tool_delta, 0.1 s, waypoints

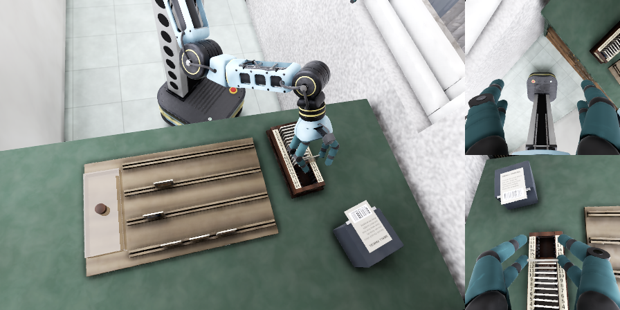R 275 632 263, 27 81 -52, -95 14 -29, 46, tips 19 -31 131, 19 31 131, -19 31 131, -19 -31 131. L 362 424 679, 0 100 0, -54 0 -84, 112, tips 19 66 131, 19 -66 131, -19 -66 131, -19 66 131. Base. Camera 759, 9 92 39, 100 -10 0

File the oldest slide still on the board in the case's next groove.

R484505521500500500501t500499500i500500500m500495499r500505499 L500500500500500500500 B500500500
